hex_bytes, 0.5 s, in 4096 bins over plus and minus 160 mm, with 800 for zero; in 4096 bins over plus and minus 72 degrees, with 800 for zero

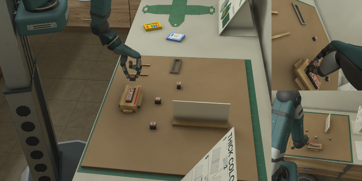R -65 860 1269, 0 95 -32, 100 0 0, 9, tips 15 31 124, 15 65 125, 7 45 63. Base. Camera 960, -4 59 80, 100 6 0

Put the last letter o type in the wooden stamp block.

78D80C8AD8C585D800FFF8007C68177FC83E812800800800800800800
